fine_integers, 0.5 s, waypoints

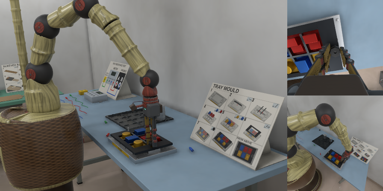R 448 -371 870, -1 1 -100, -7 -100 -1, 30. Base. Camera -35 -1548 1376, 35 91 -23, 92 -37 -7
44792,-37144,86959,-31340,1103,151,3038,0,0,0

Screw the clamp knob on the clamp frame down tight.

44625,-36986,86907,-26021,17821,59,1961,-2,10,2
